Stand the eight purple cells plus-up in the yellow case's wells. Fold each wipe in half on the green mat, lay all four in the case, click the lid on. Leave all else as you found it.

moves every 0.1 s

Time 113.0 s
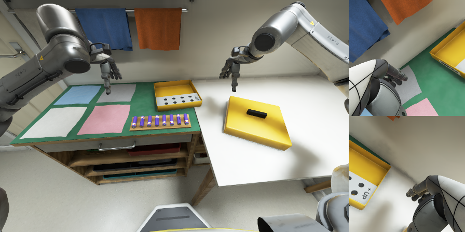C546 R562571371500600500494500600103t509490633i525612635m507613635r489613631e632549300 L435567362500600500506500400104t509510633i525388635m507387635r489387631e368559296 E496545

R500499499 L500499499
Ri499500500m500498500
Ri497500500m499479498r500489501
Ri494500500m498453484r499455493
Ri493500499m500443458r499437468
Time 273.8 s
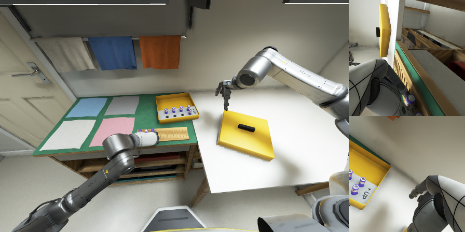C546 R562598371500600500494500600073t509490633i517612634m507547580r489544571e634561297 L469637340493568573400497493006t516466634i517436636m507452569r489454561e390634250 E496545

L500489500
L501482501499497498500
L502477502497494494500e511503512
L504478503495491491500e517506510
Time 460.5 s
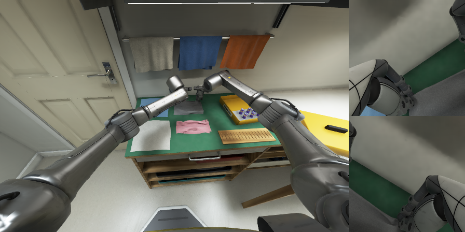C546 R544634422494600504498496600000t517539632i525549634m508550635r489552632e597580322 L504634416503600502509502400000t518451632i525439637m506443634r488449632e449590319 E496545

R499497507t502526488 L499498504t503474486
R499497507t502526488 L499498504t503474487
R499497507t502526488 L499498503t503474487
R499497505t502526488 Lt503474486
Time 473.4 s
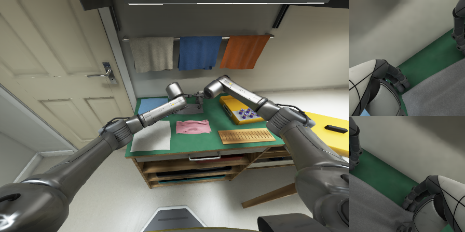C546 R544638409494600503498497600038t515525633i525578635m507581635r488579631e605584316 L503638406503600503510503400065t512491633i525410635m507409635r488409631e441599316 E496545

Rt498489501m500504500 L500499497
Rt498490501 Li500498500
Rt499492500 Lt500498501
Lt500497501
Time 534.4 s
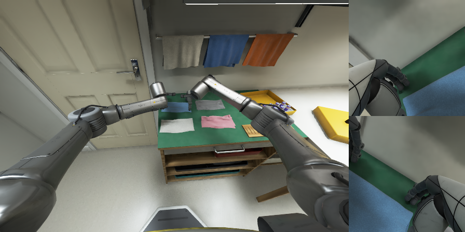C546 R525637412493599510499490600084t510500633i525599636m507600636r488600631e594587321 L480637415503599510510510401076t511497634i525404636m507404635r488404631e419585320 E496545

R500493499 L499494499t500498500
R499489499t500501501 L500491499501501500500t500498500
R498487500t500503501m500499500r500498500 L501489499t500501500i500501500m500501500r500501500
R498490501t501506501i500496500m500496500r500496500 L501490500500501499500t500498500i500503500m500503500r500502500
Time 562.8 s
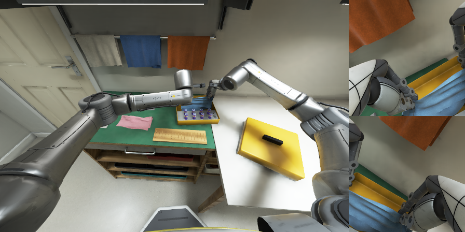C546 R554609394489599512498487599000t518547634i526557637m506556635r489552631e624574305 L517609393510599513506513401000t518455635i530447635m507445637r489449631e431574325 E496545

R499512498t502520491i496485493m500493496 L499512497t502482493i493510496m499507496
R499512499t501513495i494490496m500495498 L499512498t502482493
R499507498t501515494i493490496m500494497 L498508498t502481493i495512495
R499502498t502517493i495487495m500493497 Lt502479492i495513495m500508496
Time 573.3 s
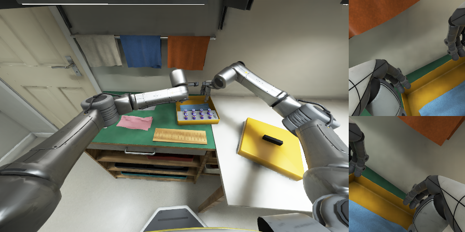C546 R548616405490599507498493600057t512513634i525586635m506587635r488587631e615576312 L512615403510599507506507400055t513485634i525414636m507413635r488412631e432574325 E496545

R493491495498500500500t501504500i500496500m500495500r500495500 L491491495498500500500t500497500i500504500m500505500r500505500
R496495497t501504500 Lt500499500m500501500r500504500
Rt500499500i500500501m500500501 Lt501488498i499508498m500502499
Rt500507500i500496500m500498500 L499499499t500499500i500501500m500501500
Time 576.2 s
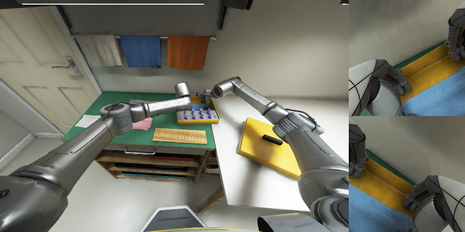C546 R554637411489599504494496600045t514520634i525581635m506582635r489581631e610586312 L517637408510599505509504401044t514479634i525419635m506419636r488418631e445583323 E496545

R500500497501500500500t501511498i500494499m500497499r500494500 L499501497t501490498i500505499m500503499r500506500
R500500496t500502500i500498500m500498500r500498500 L498501496t500497500i500502500m500503500r500502500
R499500496501500500500t500501500i500499500m500499500r500498500 L499500496501500500500t500498500m500501500r500502500
R499499496501500500500t500509498i499494499m500497499r500497500 L499500496502500500500t500490498i500505499m500504499r500503500
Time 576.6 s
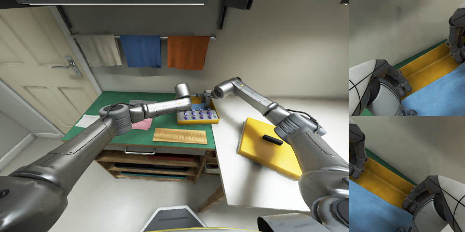C546 R554637410489599505494494600036t515526633i525578635m506580635r489577631e611586311 L517637407510599506509505401035t515473634i525421635m506422635r488423631e444583323 E496545

R500500496t500500501i500498500m500498500 L499500496t500501500i500502500m500503500
R500499496501500500500t500501501i500497500m500496500r500497500 L499500496t500500501i500504500m500504500r500503500
R500499496t500499502i501498501m500497501r500497500 L499499496501500500500t500501502m500504501r500503500
R500500496501500500500t500501501i500496501m500496501r500497500 L499500495t500499501i500504500m500505500r500504500
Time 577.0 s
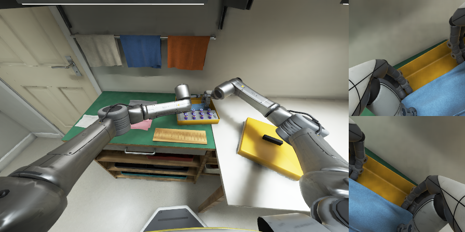C546 R554637409489599506494493600027t515531634i525573635m506575635r489573631e613586310 L517637406510599508509507401025t515468634i525426635m506427636r488427631e442584322 E496545

R500500496t500502500i500496500m500496500r500496500 L499500495t500498500i500504500m500505500r500504500
R500500496501500500500t500502500i500496500m500495500r500496500 L499501496501500500500t500499500i500504500m500504500r500504500e499499500
R500500496t500502501i500496500m500495500r500496500 L499500496t500498500i500504500m500504500r500504500
R500500496501500499500i500496500m500495500r500497500 L499500496i500504501m500503500
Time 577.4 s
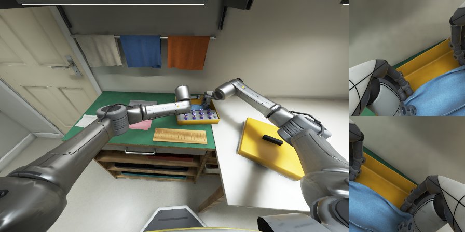C546 R554637407489599507494492600017t516535634i525568636m506569636r489568631e614587309 L517637405510599509509508401016t516465634i525431635m506433635r488433631e441584323 E496545

R499501496501500499500t500504499i500495499m500498499r500496500 L499501496501500500500t500498501i500504501m500504500r500503500
R499501496501500500500t502517494i499488496m500494498r500494500 L499501496t500498501i500505500r500503500
R500501496t503528488i498482493m500491496r500494500 L499501496t500496499i500505498m500502499r500504500
R500500497501500500500t503526488i498484494m500491497 L499502496501500500500t501484494i499512496m500507498r500507500
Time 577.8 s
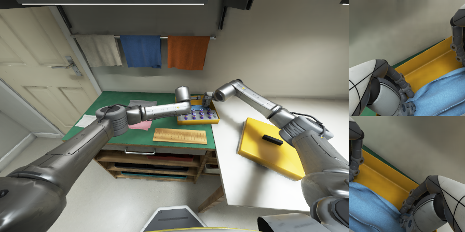C546 R554637406489599508494491599000t518546631i525560633m506562633r489561632e615587308 L517637404510599510509509401006t517459633i525438635m506436635r488437631e440585322 E496545

R499499497t502522490 L499501496t503473488i497517493m500510496r500506500
R499499496501500500500t502522489m500495498r500499500 L499500496501500500500t503474487i497516493m500509496
R500499496501500500500t502523489i496485494m499494498r500498500 L499499496t502476488i498515494r500502500
R500499497501500500500t502523489i496484494m499493498 Lt502476489m499505498
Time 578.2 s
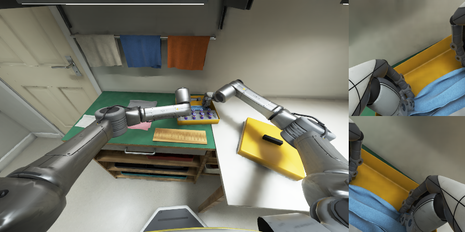C546 R554637405489599510494490599000t518547631i525560634m506561633r489559631e616587307 L517637402510599511509510401000t518454631i525440634m507442633r488442631e439586322 E496545

Rt502523489r500498500 Lt502478490i498515494r500502500
Rt502523489i497482493m500493498r500498500 L499500499t501486494i498511496m500504499
Rt502524488m500493497r500498500 Lt500493498i498508498m500502500r500502500
Rt502525488i496482492m500492497r500498500 Lt500491497i498509498m500503500
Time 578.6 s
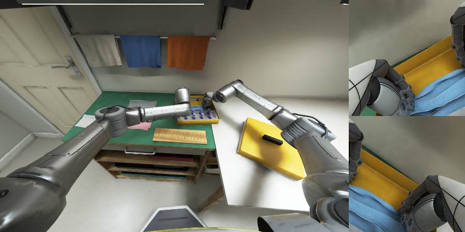C546 R554637405489599510494489599000t518548631i527558635m506560634r489557632e616587307 L517637402510599511509510401000t518454632i525441635m506442634r488444632e439586322 E496545

Rt502525488r500498500 Lt501487495i498511496m500504499
Rt502524488 Lt501482493i498513495m500505498r500501500
Rt502524488i493484493m500491496r500499500 Lt502479491i497515494m500506498
Rt502524488 Lt503474487i497517492m499508496r500501500
R499499499t502524488 L499499499t503473486i497519491r500501500
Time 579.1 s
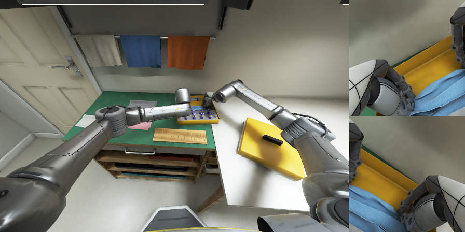C546 R554637405489599510494489599000t519549632i529558635m507561635r489555632e616587307 L517637402510599511509510401000t518454632i527442635m506443634r488446632e439586322 E496545

R500498499t502524488i493483493m499490496r500499500 L499498499t503473486m500508496r500501500
R500497499t502524488 L499497499t503474487i493515493
R500495499t503525487 L499495499t502476489i492512495r500501500
R499493499t503526486i492483492m500490495r500499500 L499493499t501483493i492508497m499506498
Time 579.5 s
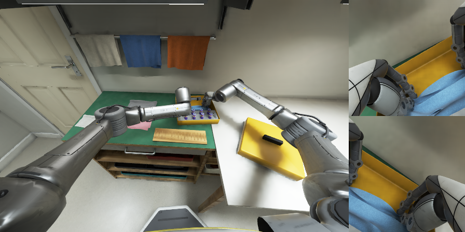C546 R555636405489599510494490599000t518549632i529557635m506560635r489554632e616587306 L517636402510599511509510401000t518452632i528443635m507442635r488447632e439585322 E496545

R499490499t503526486 L499490499t500491497i494506498m499505499r500501500
R499488499t503525487 L498489499t500491497i496509497r500501500
R499487498t503525487i500476490 L498487499t501488496i497511496m500505498
R499482498t503525487 L499482499t501489496i498510496
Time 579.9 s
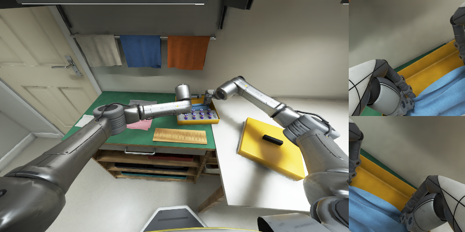C546 R555632405489599510494490599000t518549632i520562636m506559635r489553632e617585307 L517632402510599511509510401000t518453633i525441636m507443635r488448632e438583322 E496545

R499475499t503525487 L499477499t501489496i498511496r500501500
R499472499t503526487e499492504 L499474498t501489496e500485505
R499471499t503526487 L499472499t501489496
R499472499t503526487 L499471499t501489496
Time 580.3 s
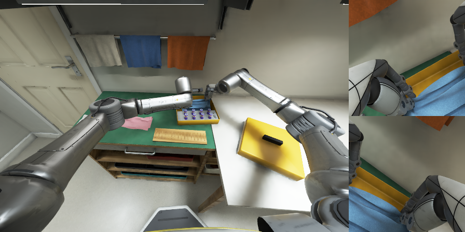C546 R554621405489599510494489599000t518549632i520562637m506560635r489553632e618581308 L517621402510599511509510401000t518453633i526442636m507443635r488449632e437578324 E496545

R499472499t503525487 L499471499t501488496m500505498
R499472498t503526486 L499472499t501488496
R500471499t503526486 L499472499t501488496
R499472499t503526486 L498471498t501488495m499506497e500483504
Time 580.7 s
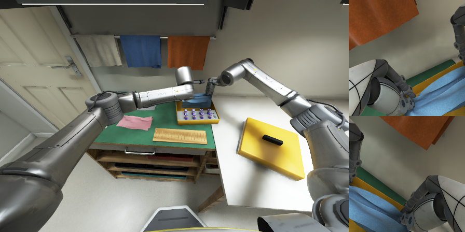C546 R554610405489599510494489599000t518549632i521562637m506560635r489553632e619575309 L517610402510599511509510401000t518453633i526441636m507442636r488449632e437573326 E496545

R496472497t503526486 L496472497t501488495e498483504
R492472495t503526486 L493472496t501488495e495484503
R489472493500501500500t503526486 L489473494500501500500t501488495
R488474492t503526486 L487473493t501488495
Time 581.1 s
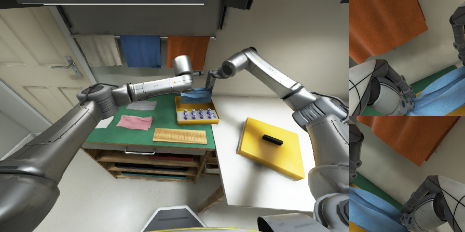C546 R551598403489599510495489599000t518548632i521561637m506559635r489553632e618569311 L514598401510599511508511401000t518453633i526442636m506443636r488449632e434566327 E496545

R488476493t503526487 L487475494t501488496
R490480494500501499500t503527487 L490479495t501488496i497511496
R493484495t503527486 L492484496500501501500t501488496
R496490496t503526486 L495491497t501488495
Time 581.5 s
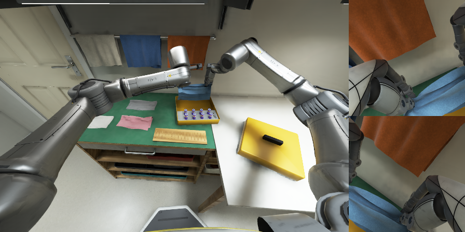C546 R548591401490599510496489599000t518548632i521561637m506559635r489553632e617565313 L511591399509599511507511401000t518453634i526441636m506443636r488449632e429562327 E496545

Rt503527486 Lt501488495
R499500499t503527486 Lt501488495
Rt503527486 L499499499t501488495
Rt503527486 Lt501488495
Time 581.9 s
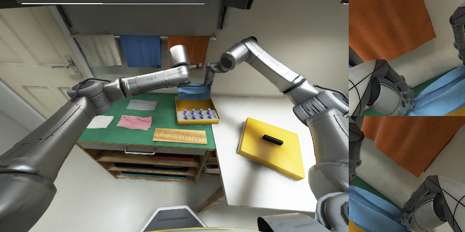C546 R548591401490599510496489599000t518548632i521561637m507559635r489553632e617565313 L511591399509599511507511401000t518453633i526442636m506443636r488449632e429562327 E496545

Rt503527486 Lt501488495
Rt503527486 Lt501487495
Rt503527486 Lt501487496
Rt503527486 Lt501487496
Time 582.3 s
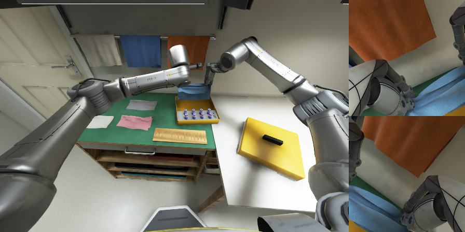C546 R548591401490599510496489599000t518548632i521561637m507559635r489553632e617565313 L511591399509599511507511401000t518453634i526442636m506443636r488449632e429562327 E496545

Rt503527486 Lt501487495
Rt503527486 Lt501488495i497512495m500506497
Rt503527486 Lt501488495 B500501500
Rt503527486 Lt501487495 B500505499
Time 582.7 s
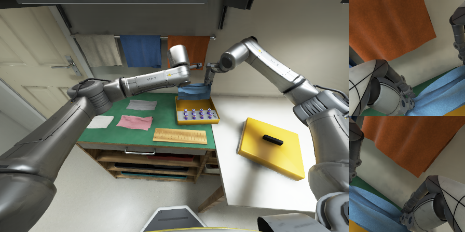C546 R548591401490599510496489599000t518548632i521561637m507559635r489553632e617565313 L511591399509599511507511401000t518453633i526442636m507443636r488449632e429562327 E496545

Rt503527486 Lt501487495 B501512498
R498498499500500500500t503527486 Lt501487495 B501520497
Rt503526486 Lt501487495 B502528496
Rt503527486 Lt501487495 B502535495
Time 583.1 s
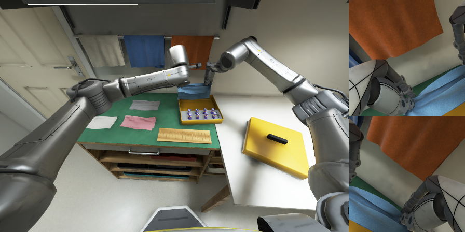C546 R547591401489599510496490599000t518548632i521561637m506559635r489553632e618565314 L510591399509599511507511401000t518453633i526441636m507443636r488449632e430562327 E496545

Rt503527486 Lt501487495 B503542494
Rt503527486 Lt501487495 B503548493
Rt503526486 Lt501487495 B504554491
Rt503526486 Lt501487495 B504560491
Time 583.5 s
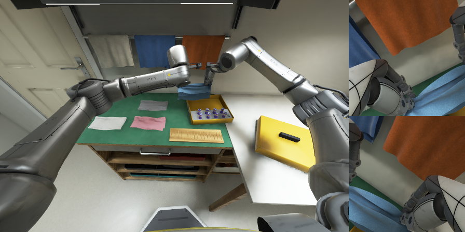C546 R547591401489599510496490599000t518549632i521562637m506559635r489553632e619565314 L510591399509599511507511401000t518453633i526441636m507443636r488449632e431562327 E496545

Rt503526486 Lt501487495 B504564490
Rt503526486 Lt501487495 B504567490
Rt503526487i500476489 Lt501487495 B505570490
Rt503526487 Lt501487495 B505573489
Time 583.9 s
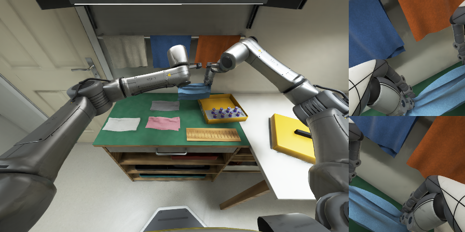C546 R548591401489599510496489599000t519549632i525560636m506559635r489553632e620565314 L510591399509599511507511401000t518453633i526441636m507443636r488449632e432562327 E496545

Rt503526487 Lt501487495 B505575489
Rt503525486i495479490 Lt501487495 B505576489
Rt503525487m499490496r500499500 Lt501484494i497514495m499507497 B505574489
Rt503525487 Lt501486494i497513495 B505574489
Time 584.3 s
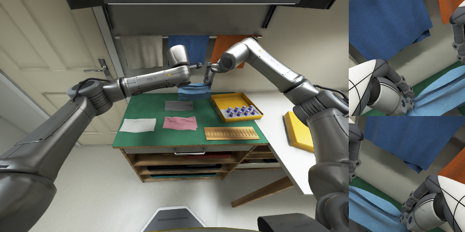C546 R548590401489599510496489599000t519549632i523560636m506559635r489553632e621565314 L511591399509599511507511401000t518453634i526442636m506443636r488449632e433562327 E496545

Rt503526486i497478490 Lt501486494m500507497 B505572489
Rt503526486 Lt501484494 B505570489
Rt503526486 Lt501484494i497513495 B505567490
Rt503526486 Lt501487495i497511495 B504563491
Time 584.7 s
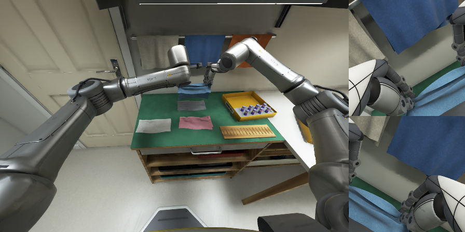C546 R548591401489599510496490599000t519550632i526559636m505559635r489552632e620565314 L511591399509599511507511401000t518453634i526442636m507443636r488449632e433562327 E496545

Rt503526486 Lt501487495 B504557492
Rt503526486 Lt501487495i497512496 B504552492
Rt503526486 Lt501487495i497512496 B503546493
Rt503526486 Lt501487495 B502540494
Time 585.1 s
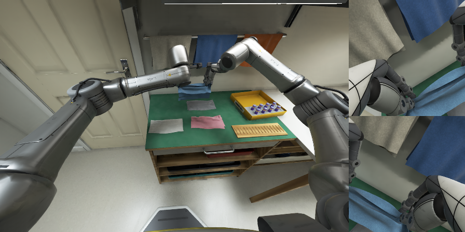C546 R548591401489599510496490599000t519550632i526559636m505559635r489552632e619565313 L511591399509599511507511401000t518454634i526442636m507444636r488449632e432562327 E496545

Rt503526486 Lt501487495 B502533495
Rt503526486 Lt501486495 B502526496
Rt503526486 Lt501486495 B501519497
Rt503526486 Lt501486495 B501511498
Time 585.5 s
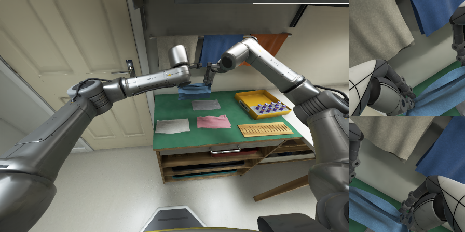C546 R548591401490599510496490599000t519550632i526559636m505559635r489552632e618565313 L511591399509599511507511401000t518453634i526442636m507443636r488449632e430562327 E496545

Rt503526486 Lt501486494
Rt503526486 Lt501486494i497512495
Rt503526486 Lt501486495
Rt503526486 Lt501486495
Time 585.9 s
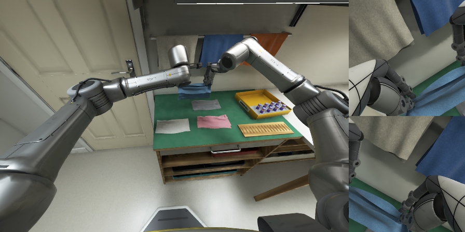C546 R548591401489599510496490599000t519550632i526559636m505559635r489552632e617565313 L511591399509599511507511401000t518453634i526442636m507443636r488449632e429562327 E496545

Rt503526486 Lt501485494i497513495
Rt503526486 Lt502482492i497515494m499508496
Rt503526486 Lt501486495i497512496m499507497
Rt503526486 Lt501486495
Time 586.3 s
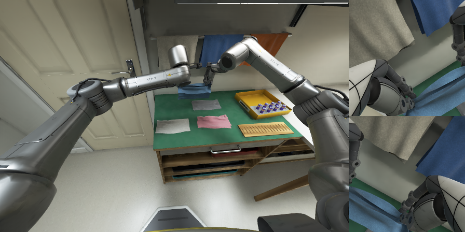C546 R548591401489599510496490599000t519550632i526559636m505559635r489552632e617565313 L511591399509599511507511401000t518454634i526443637m506444636r488449632e429562327 E496545

Rt503526486 Lt501486495
Rt503526486 Lt501486494i497512495
Rt503526486 Lt501485494
Rt503526486 Lt501485495
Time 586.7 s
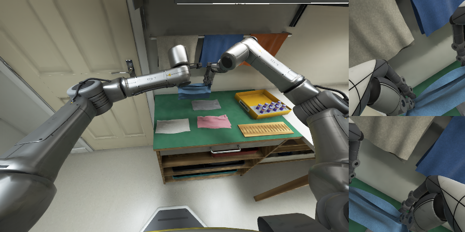C546 R548591401489599510496490599000t519550632i526559636m505559635r489552632e617565313 L511591399509599511507511401000t518454634i526443636m506444636r488449632e429562327 E496545

R497499498t503526486 L497499498t501485495
R492500498t503526486 L492501498t501486495
R486502497t503526486 L486502497t501486494
R479504496t503526486 L479504496t501486494
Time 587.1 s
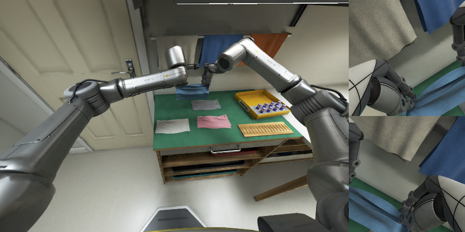C546 R544592401489599510496490599000t519550632i526559636m505559635r489552632e615565314 L507591399509599512507511401000t518454634i526442636m506444636r488449632e426562327 E496545

R474505495t503526486 L474506494t501486494
R471506495t503526486 L470507494t501485495
R469506495500499500500t503526486 L469507494500499500500t501485495
R469507494t503526486 L469507494t501485495e474505492
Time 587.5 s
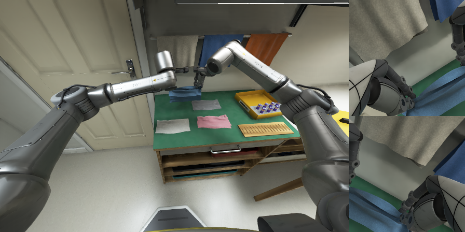C546 R532595399489599510495490599000t519550632i526559636m505559635r489552632e610566318 L495595397509599512508511401000t518453634i526442636m506444636r488449632e416566324 E496545

R469507494t503526486 L469507494t501486494
R469507494t503526486 L469507494t501484493i496513495m500507496
R471509494t503526486e480510509 L471509493t501486494
R477512492t503526486 L476512492t501486495m500507497
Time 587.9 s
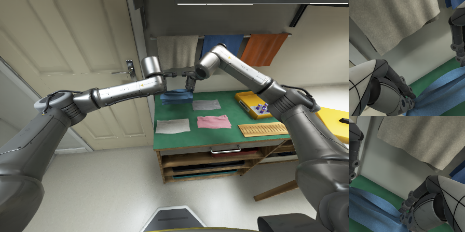C546 R520599397489599510495490599000t519550632i526559636m505559635r489552632e602569323 L483599394509599512508511401000t518454634i525442637m506444636r488449632e405568320 E496545

R483515491t503526486 L482516491499499500500t502484494
R488518491t503526486 L488518491t502484494
R492518492t503526486 L491518492t501485494i498513495
R495517494t503526486 L495517494t501485494
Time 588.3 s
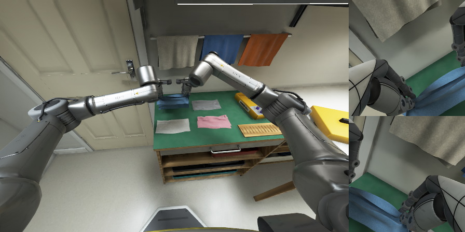C546 R516606394489599510495490599000t519550632i526559636m505559635r489552632e599573323 L479606391509599511509510401000t518454634i526442637m506444636r488449632e399573316 E496545

R498514496t503526486 L497514497t501485494
R500513498t503526486 L499513498t501485494e499505498
R500510499t503526486 L500510499t501485494
Rt503526486 Lt502484493i496513495
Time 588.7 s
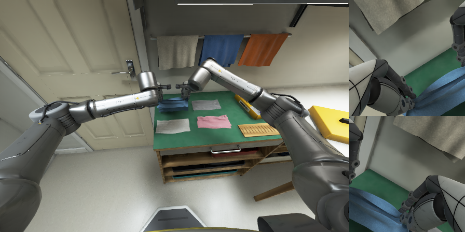C546 R515612394489599510495490599000t519550632i526559636m505559635r489552632e599576322 L478612391509599511509510401000t518454634i526443636m506444636r488449632e399576315 E496545

Rt503526486 Lt502483493m500507496
Rt503526486 Lt501485495i497512496
Rt503526486 Lt501485495
Rt503526486 Lt501485494m499506497
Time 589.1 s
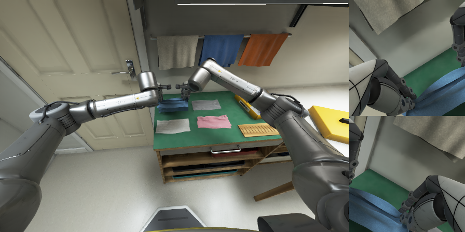C546 R515611394489599510495490599000t519550632i526559636m505559635r489552632e599576322 L478611391509599511509510401000t518455634i527444636m506444636r488449632e399576315 E496545

Rt503526486 Lt502484494m499507497
R501499499t503526486 Lt502484494
Rt503526486 Lt502484494
Rt503526486 Lt502484494
Rt503526486 Lt502483494
Rt503526486 Lt502483494
Rt503526486 L499500499t502483494
R500503500t503526486 L499503500t502483494i496512496
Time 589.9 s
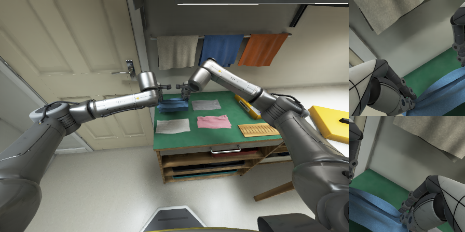C546 R516612394489599510495490599000t519550632i526559636m505559635r489552632e599576322 L478611391509599511509510401000t518455635i527444636m506444637r488449632e399576315 E496545

R500507502t503526486 L499508502t502483494
R500510506t503526486 L499510506t502480492i496514495m500508496
R500510510t503526486 L499510510t503476490i496516494m500509495
R499509514t503526486e491508502 L498509514t503473488i495518493m499510495
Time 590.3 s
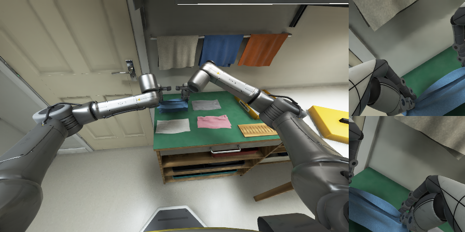C546 R515615397489599510495490599000t519550632i526559636m505559635r489552632e598578322 L478615394509599511509510401000t518454635i527444636m507445637r488449632e400578315 E496545

R499507517t503526486 L498507516t504470486i493519492m498512494
R499506518t503526486 L498506518t504467483i492520491m499513493
R499505518t503526486 L498506518t504465482m500513493
R499508517t503526486 L498508517t504466482i492521490
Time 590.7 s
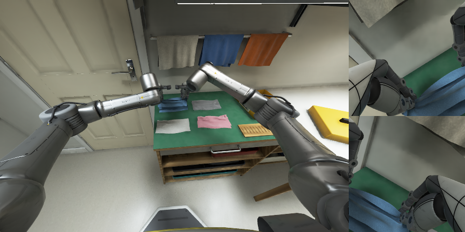C546 R515618404489599509495490599000t519550632i526559636m505559635r489552632e594579324 L478618402509599511509510401000t518454634i527445636m509445636r488449632e404578316 E496545

R499510516500500500500t503526486 L498510516500500500500t504465482
R499511516t503526486 L498512515t504465482
R499512515500500500500t503526486 L497513515500500500500t504465483
R498513514500500500500t503526486 L498514514t504465482e511502503
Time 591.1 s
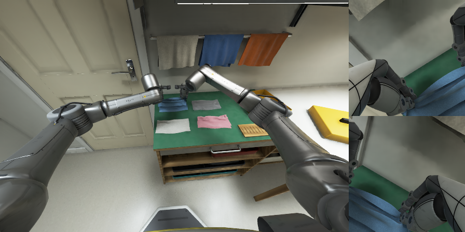C546 R514624411489599508495491599000t519550632i526559636m505559635r489552632e589580325 L477623408509599510509509401000t518454635i527445636m507445637r488449632e407580318 E496545

R499513513500500500500t503526486 L499513512500500500500t504465482
R500512510500500500500t503525486 L498512510499500500500t504466482
R500512508500500500500t503525486 L498514508t504465482
R500513507t503525486 L499513507t504465482
